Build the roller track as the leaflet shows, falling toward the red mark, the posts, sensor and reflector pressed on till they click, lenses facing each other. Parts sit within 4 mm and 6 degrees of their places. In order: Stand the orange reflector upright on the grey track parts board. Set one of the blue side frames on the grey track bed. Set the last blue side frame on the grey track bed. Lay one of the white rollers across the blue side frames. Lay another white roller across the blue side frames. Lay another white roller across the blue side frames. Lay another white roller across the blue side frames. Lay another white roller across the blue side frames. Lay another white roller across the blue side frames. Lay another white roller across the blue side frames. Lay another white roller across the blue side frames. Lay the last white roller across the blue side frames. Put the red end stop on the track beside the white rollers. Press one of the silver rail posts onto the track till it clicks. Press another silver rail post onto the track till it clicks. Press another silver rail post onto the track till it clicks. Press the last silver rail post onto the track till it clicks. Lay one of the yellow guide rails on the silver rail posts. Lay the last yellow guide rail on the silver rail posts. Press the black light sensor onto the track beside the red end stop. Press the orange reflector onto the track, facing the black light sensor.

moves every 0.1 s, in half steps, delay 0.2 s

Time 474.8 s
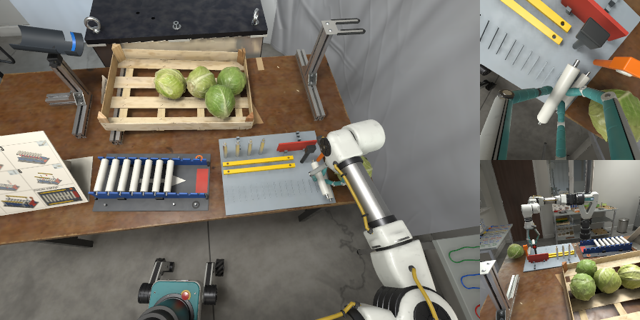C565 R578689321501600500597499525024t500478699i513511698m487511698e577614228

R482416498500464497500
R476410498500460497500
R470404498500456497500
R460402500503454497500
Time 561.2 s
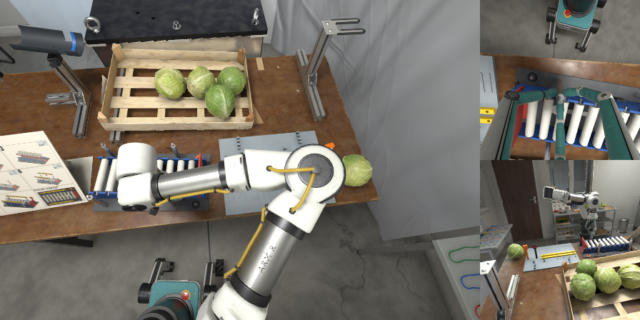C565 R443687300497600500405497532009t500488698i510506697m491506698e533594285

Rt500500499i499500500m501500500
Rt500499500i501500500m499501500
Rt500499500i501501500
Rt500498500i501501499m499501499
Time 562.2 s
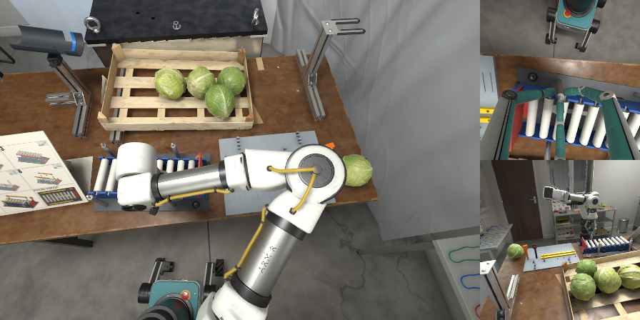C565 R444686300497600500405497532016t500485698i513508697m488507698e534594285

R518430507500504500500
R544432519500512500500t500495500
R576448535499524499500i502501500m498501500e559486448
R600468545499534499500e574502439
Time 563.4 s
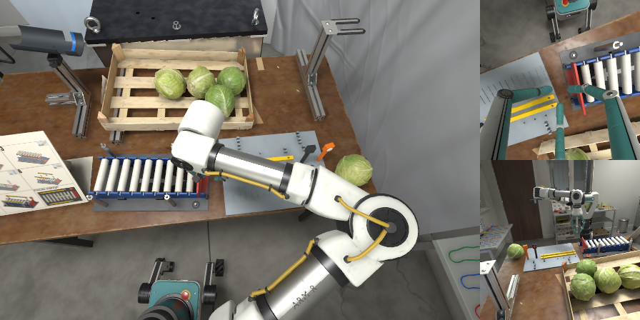C565 R485672319498600500431498572034t500476699i521512700m480512700e558595262

R615512552500540497500
R613524549500540497500
R608540548500540497500
R597560542500542497500
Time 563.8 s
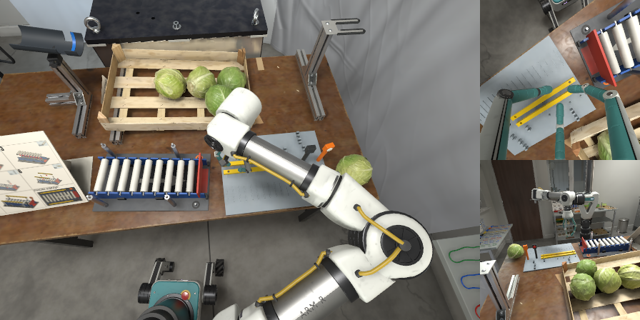C565 R503673327499600500447499585034t500476699i521512700m480512700e562597257

R584580538501542496500e509532497
R565596529500540497500e504534504
R545604520501538499500e503536506
R527596510501530499500e501534507
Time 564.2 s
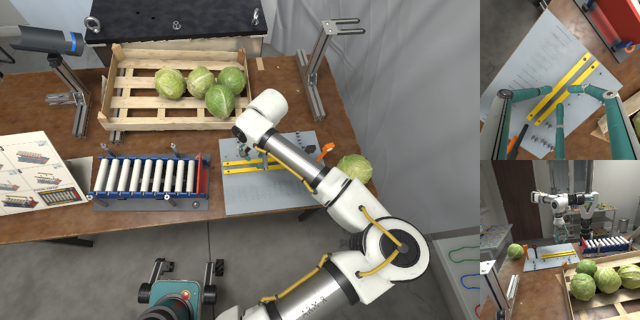C565 R519685335500600499470500595034t500476699i521512700m480512700e565602255

R513578504501520499500e500526506
R503552500501512499500
R500526500
hold
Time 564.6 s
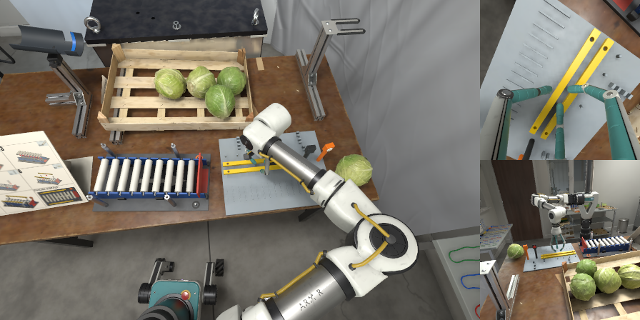C565 R525700337500600499486501599034t500476699i521512700m480512700e565607256

hold
R497498497
hold
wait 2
R496502501
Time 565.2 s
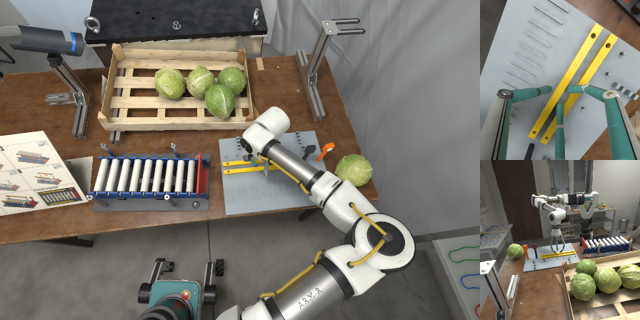C565 R525703337500600500488500599034t500476699i521512700m480512700e565608257

R494510503501498501500
R494516503
R497520500
R499522499501500499500
R499520499
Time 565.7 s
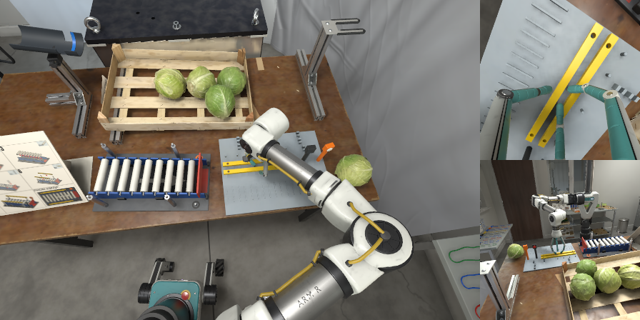C565 R524705338500600500487500599034t500476699i521512700m480512700e564609257

R497514497
hold
hold
Rt500502500i498499500m503499500
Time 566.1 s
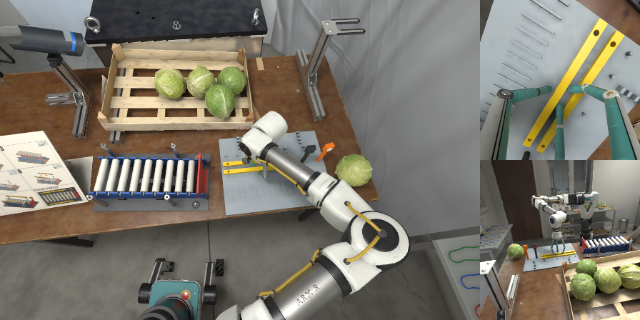C565 R524708338500600501487499599034t500476699i520511699m479511699e564611258

Rt500504500i496498500m504498500
Rt500504500
Rt500504500i495498500m505498500
Rt500504500i496498500m505498500
Ri496498500m505498500
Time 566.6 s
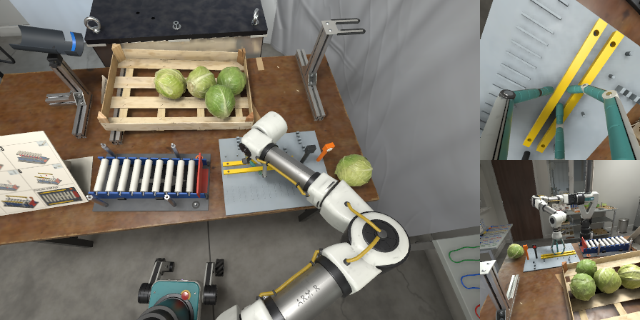C565 R524708338500600501487499599030t500480699i519510699m480511700e564611258

Rt500499500m506497500
R497502497t500506498i491495497m510495497
Rt500514495i483490493m519490493
Rt500520493i478486490m524486490
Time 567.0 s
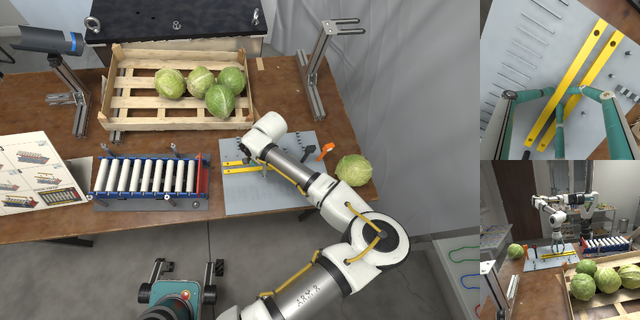C565 R524708338500600501487499599026t500482700i516509700m481510700e564611258

Rt500519493i484486492m514488493
Rt500518494i491486495m506488496
Rt500519494i486487493m513488493
Rm514488493
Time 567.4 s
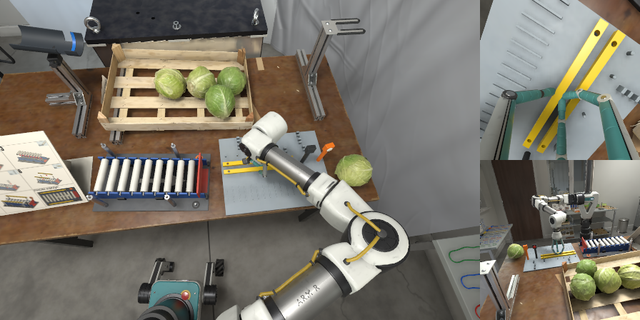C565 R524709338500600500487500599010t500484698i504508696m494508696e564611258

hold
hold
R496478499
R496458499
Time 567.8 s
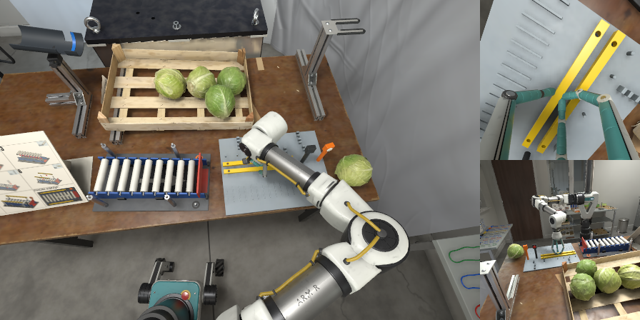C565 R524709338500600500487500599010t500484698i504508696m494508696e564611258

R499442499
R499442496e503480492
R499458499
hold
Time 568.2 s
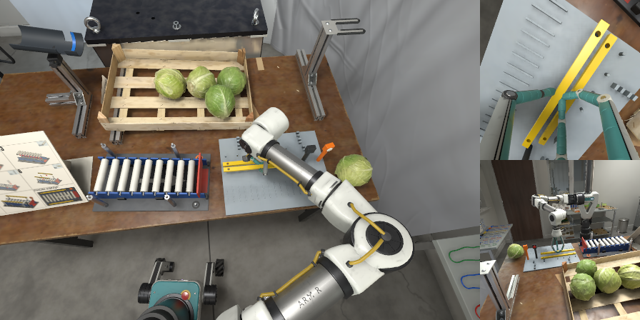C565 R524702338500600501487499599010t500484698i504508696m494508696e565609257

hold
R497496497
Ri487486493
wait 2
R496476499
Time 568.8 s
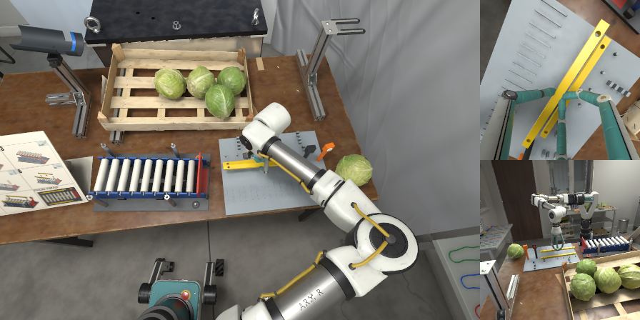C565 R524699338500600501487499599010t500484698i504508696m494508696e565607256

R494452500
R486420500500502500500
R475398500
R452390502497504500500
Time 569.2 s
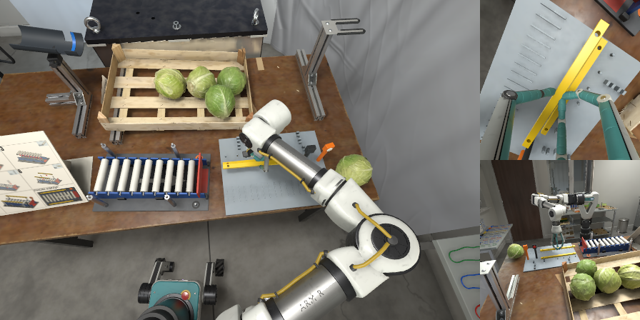C565 R524694338500600501487499599010t500484698i504508696m494508696e565606256

R429390505
R407406507e459446541
R391424509499504499500
R380446508499504499500
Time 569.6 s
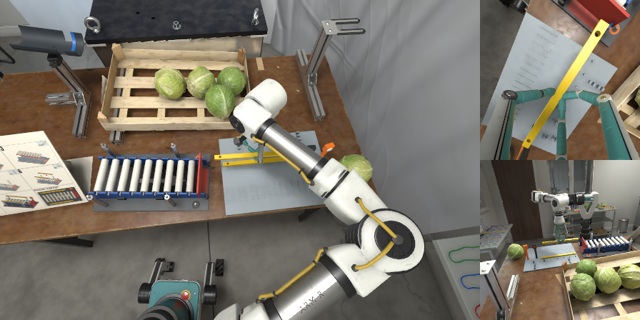C565 R515677339500600500489500599010t500484698i504508696m494508696e562601258

R371464508i488485493m513487494
R366480508497504500500e430472566
R364490510e427480566
R364496510499504501500e421482566
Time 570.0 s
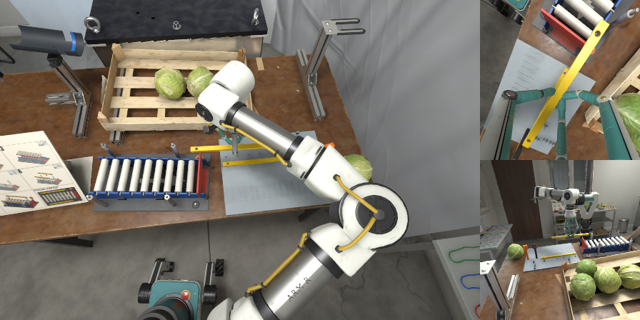C565 R495668341501600499491501600009t500484698i504508696m495508696e553592267

R364498510e419486563
R364498510500504500500e413488560
R364498510e409492558
R364498510500504500500e406492553
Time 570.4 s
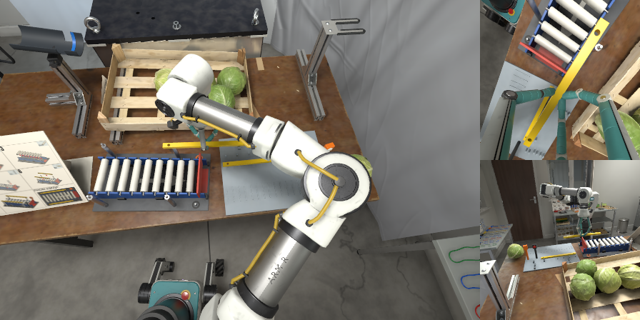C565 R472668343501600498493502600009t500484699i504507696m495507697e539588279

R364496510e400498553
R364498507499504501500e399500545
R364502510e391506545
R366504511499504501500e389506538
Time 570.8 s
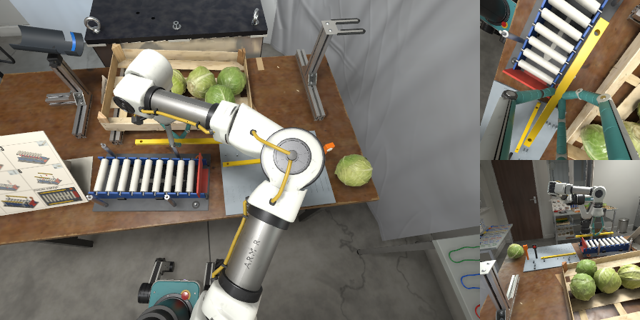C565 R449667344501600497495503600009t500484699i504507696m495507697e522586289

R366510508e386512533
R371518508
R383530506500502500500
R412538505
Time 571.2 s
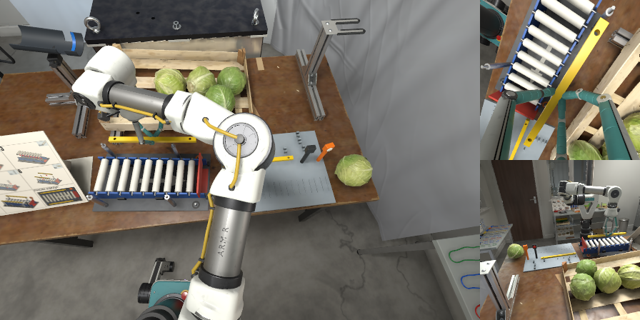C565 R426669347501600496497504600009t500484699i504507696m495507697e503587296

R446540502501502501500
R475526500
hold
hold
